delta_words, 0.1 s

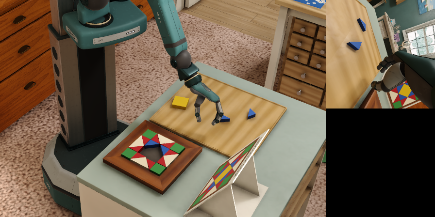R 203 1273 1441, -6 89 -44, 96 -7 -27, 39, tips 15 21 124, 24 74 125, 7 74 125. Base. Camera 1352, 2 65 76, 100 -4 0

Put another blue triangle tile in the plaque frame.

R right 48 down 7 away 48 tipnear 3 ccw 11 tipleft 3 open 2t500499500i500501500m499501500 B500500500
